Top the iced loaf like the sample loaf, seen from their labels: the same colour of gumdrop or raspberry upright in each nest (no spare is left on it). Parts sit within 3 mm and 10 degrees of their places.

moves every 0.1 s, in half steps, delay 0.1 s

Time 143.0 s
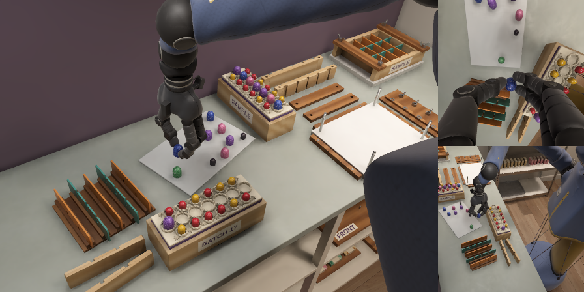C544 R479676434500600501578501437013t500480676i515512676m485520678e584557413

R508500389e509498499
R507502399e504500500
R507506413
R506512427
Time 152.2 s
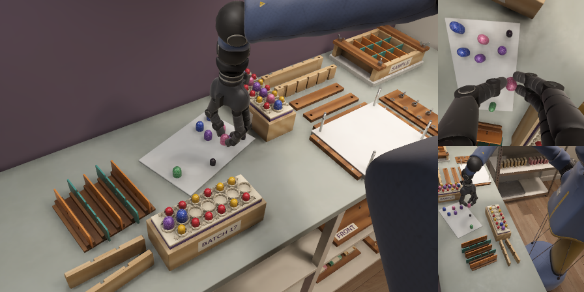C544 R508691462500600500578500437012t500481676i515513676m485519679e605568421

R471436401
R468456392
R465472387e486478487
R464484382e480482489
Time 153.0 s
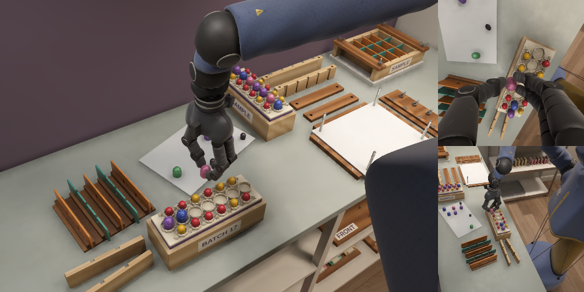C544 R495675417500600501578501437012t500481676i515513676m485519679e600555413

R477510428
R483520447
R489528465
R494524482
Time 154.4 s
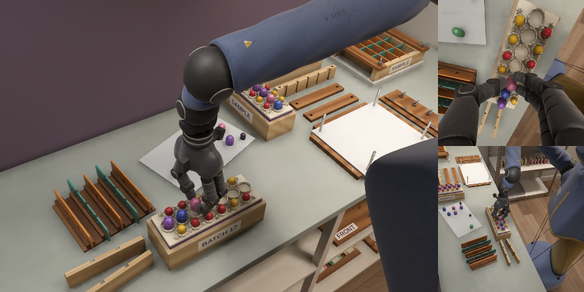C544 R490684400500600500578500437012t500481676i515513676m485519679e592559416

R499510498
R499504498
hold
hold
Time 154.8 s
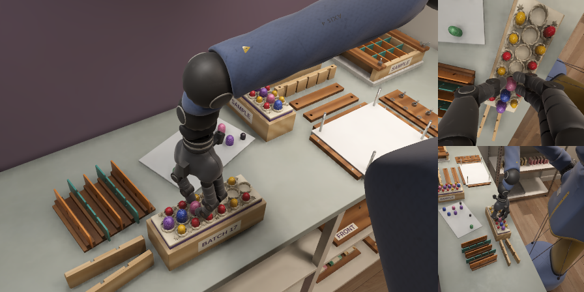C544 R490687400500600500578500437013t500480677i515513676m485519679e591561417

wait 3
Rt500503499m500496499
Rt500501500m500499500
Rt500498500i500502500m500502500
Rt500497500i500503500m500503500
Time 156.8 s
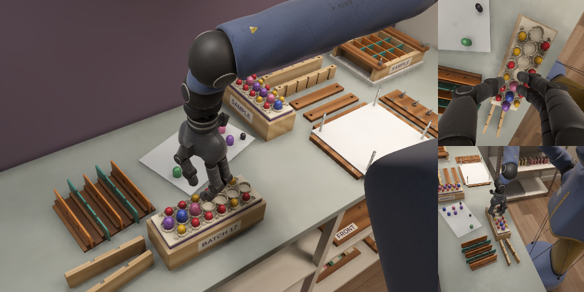C544 R493678408500600500577500437022t500477677i515521678m485522678e596557415

R532496615500508500500e532508507
R533498617502508499500
R533500617502506499500
R533506617502506499500
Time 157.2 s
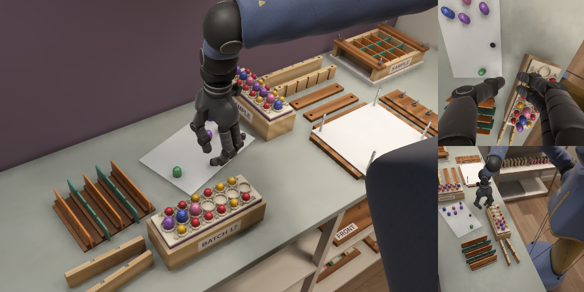C544 R499678432500600499574499433022t500477677i515521678m485522678e604558416

R533514617504508500500e504522511
R532522615504508500500e498524513
R529530606502508499500
R526538593502506499500
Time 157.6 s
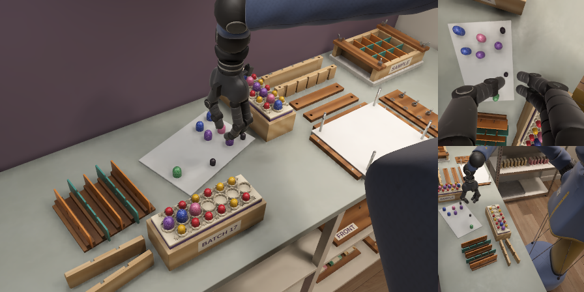C544 R508682461500600499570499428022t500477677i515521678m485522678e606563418

R522544578504504500500
R515544558504504500500
R510542538
R503540521
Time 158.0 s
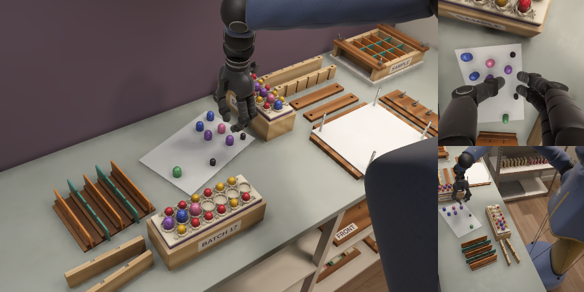C544 R512690476500600499568499426022t500477677i515521678m485522678e604571423

R501528509
R501518502
R499508498
hold
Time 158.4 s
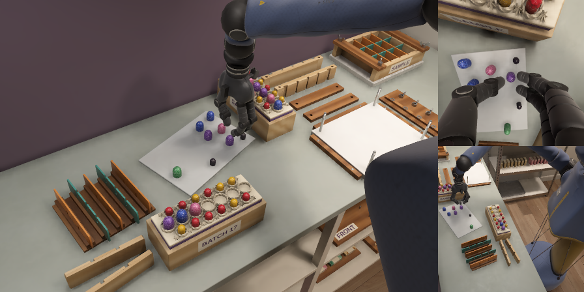C544 R513698480500600500567500426022t500477677i515521678m485522678e603575425

hold
hold
hold
R499510498t500498500i500503500m500502500
R499522498
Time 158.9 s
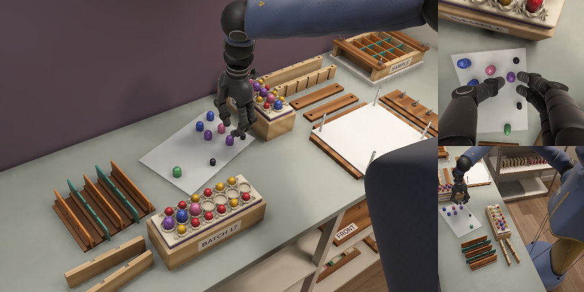C544 R513698480500600500567500426022t500477677i515521678m485522678e603576425

R498528497e493518508
R498528497e493518508
R498526497e493522508
R498520497e495520507
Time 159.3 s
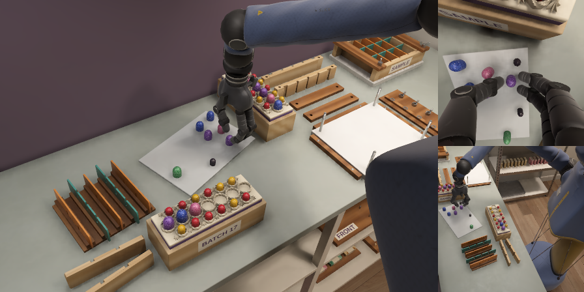C544 R513705480500600500567500426026t500475677i515524678m485524678e602578426

R499512498
R499506498
hold
hold
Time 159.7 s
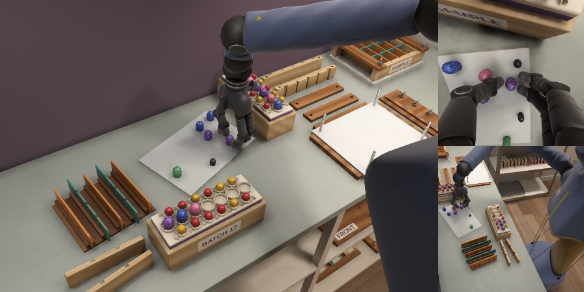C544 R513708480500600500567500426026t500475677i515524678m485524678e602581427

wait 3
Rt500509500i500492500m500492500
Rt500502499i500499500m500499500
Rt500505498i500497499m500496499
Rt500501500i500496500m500499500
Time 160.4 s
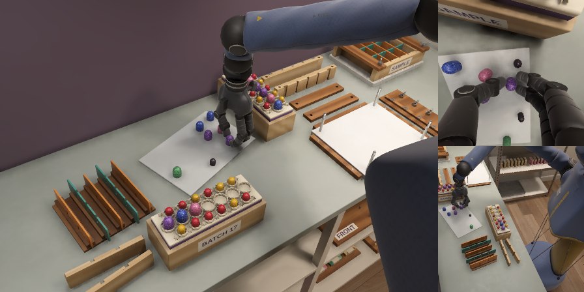C544 R513708480500600500567500426019t500479677i515520678m485521678e602581427

Rt500499500i500496500m500499500
Rm500501500
Ri500496500
Rt500502500i500500501m500498500
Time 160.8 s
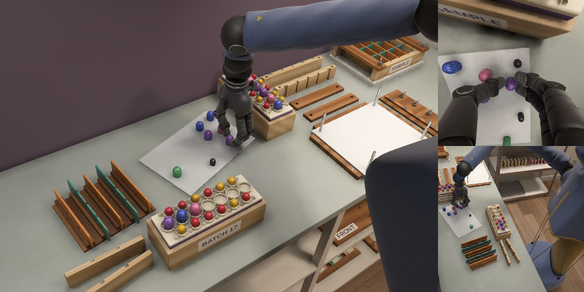C544 R513708480500600500567500426018t500478676i515517678m485520678e602581427

Rt500505499i500498499m500496499
Rt500502500i500498500m500497500
Ri500499500m500499500
Rt500502499i500498500m500497499
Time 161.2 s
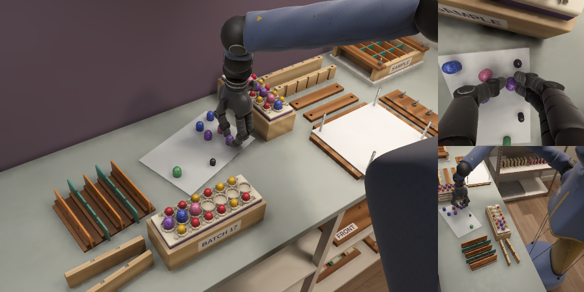C544 R513708480500600500567500426014t500480676i515514678m485520678e602581427

Rt500505498i500497498m500495498
hold
Ri500497499
hold
hold
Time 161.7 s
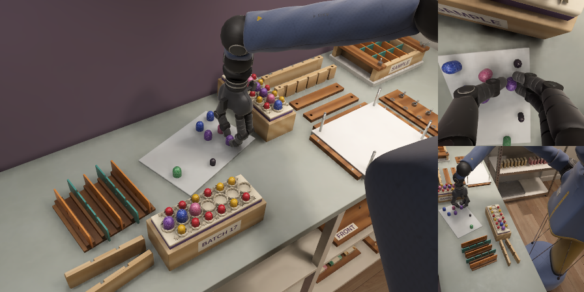C544 R513708480500600500567500426012t500481676i515511676m485519678e602581427

hold
R501494497
R501488497
R498474497
R497460495
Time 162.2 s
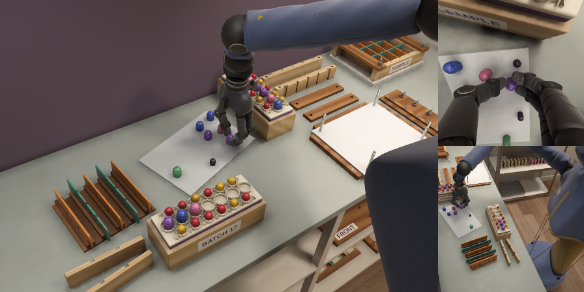C544 R513707480500600500567500426011t500481676i515510676m485519678e603580427

R497442490
R494424478500498500500
R489410453500496500500
R483410427499494498500e508442470
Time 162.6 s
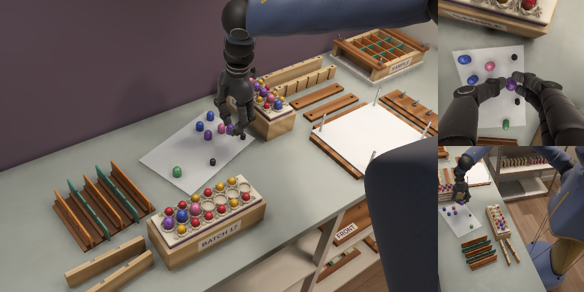C544 R512693476499600501568501427011t500481676i515510676m485519678e604573424

R477424405499494498500e506446471
R474440390499494498500e509458476
R473460382497492499500e509470483
R473476377497492499500e505480488
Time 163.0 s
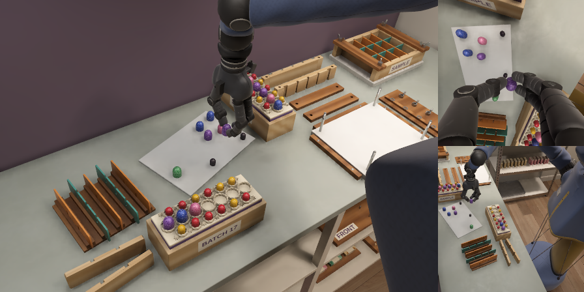C544 R508678455500600501572501430011t500481676i515510676m485519678e607561417

R473486373497492499500e498486489
R473492373497492499500e492490493
R472496380497494499500e486494496
R475500388497494499500e483496498
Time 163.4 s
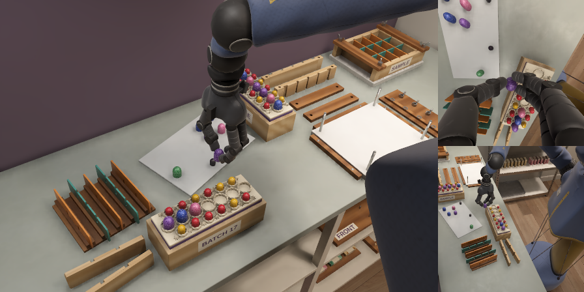C544 R503675428500600501576501435011t500481676i515510676m485519678e607556414

R476506403497494499500e482500501
R480510417498496501500e481504504
R486520439
R490526459
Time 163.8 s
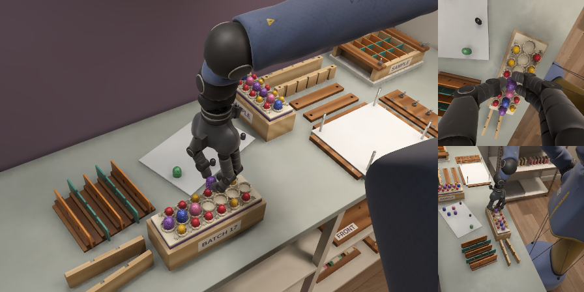C544 R498677408500600501578501437011t500481676i515510676m485519678e603554413

R492526479
R497518490
R500508496
hold
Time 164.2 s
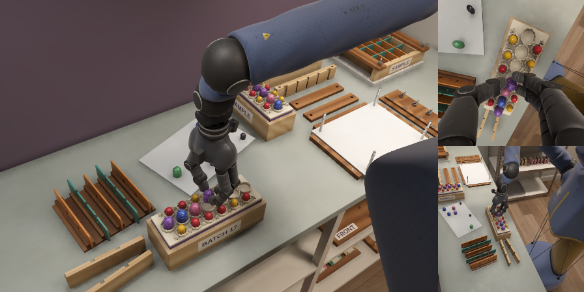C544 R498682404500600500578500437011t500481676i515510676m485519678e600558415

hold
hold
hold
R497508499
R498516497
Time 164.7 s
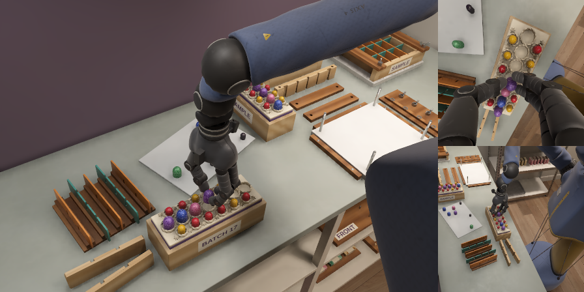C544 R498682404500600500578500437011t500481676i515510676m485519678e600558415

R498516497
R499514498
R499510498
R498506497
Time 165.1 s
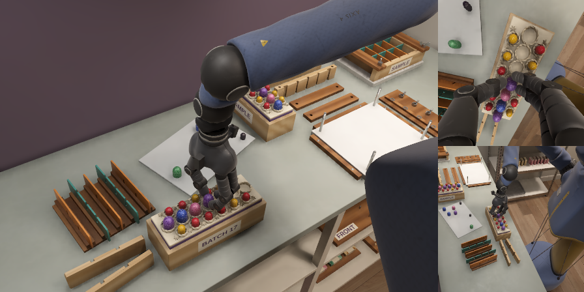C544 R498686404500600500578500437011t500481676i515510676m485519678e600560417

hold
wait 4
Rt500502500m500497499
Rt500501500m500499500
Rt500498500i500502500m500502500
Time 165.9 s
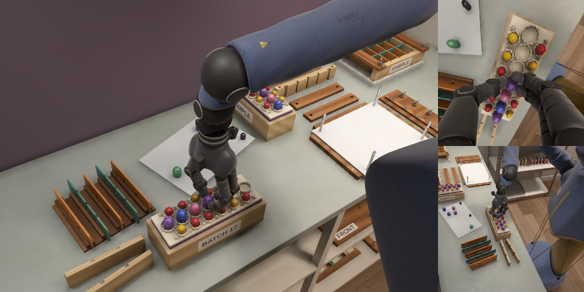C544 R498687404500600500578500437011t500481676i515510676m485519678e599561417

Rt500497500i500503500m500503500
hold
Rt500499500i500508501m500501500
Ri500508501
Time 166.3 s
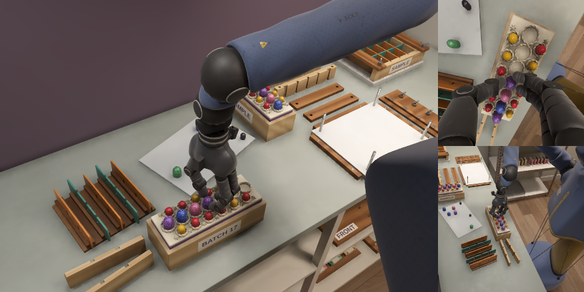C544 R498687404500600500578500437015t500479676i515512676m485521678e599561417

Rt500499500i500507501
Ri500504501
hold
hold
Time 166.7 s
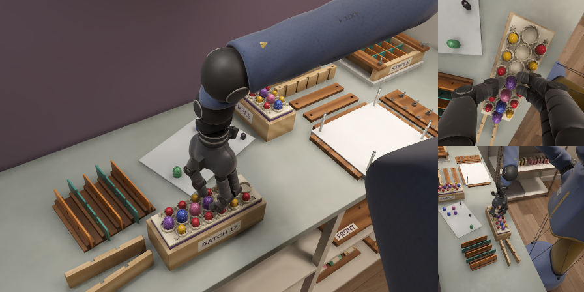C544 R498687404500600500578500437021t500477676i515520677m485522678e599561417

R499482498
R499466503
R499452519500504500500
R497448543500508500500e514476485
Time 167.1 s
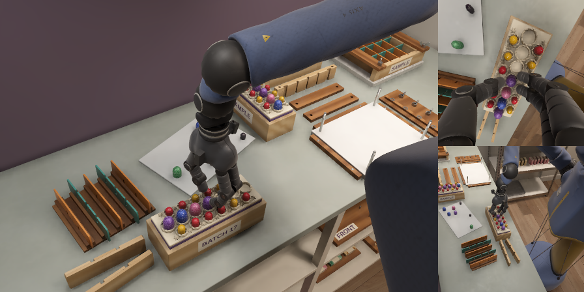C544 R498682405499600500577500437022t500477676i515521678m485522678e600559416

R498462580499516498500e508488491
R497480608499522498500e503508505
R496494622502526499500e498518513
R498498626502528499500e492520514
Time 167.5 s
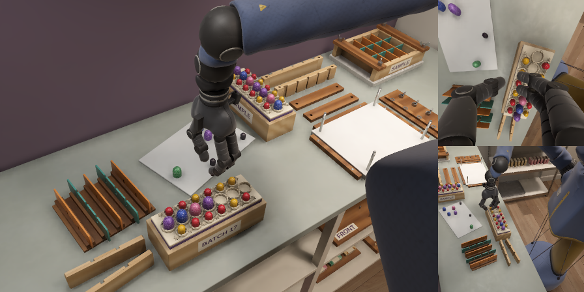C544 R497675425500600499568499427022t500477676i515521678m485522678e603557415

R499504623502530499500e485524513
R499506623503532501500
R498514621504530500500
R498524621503528498500
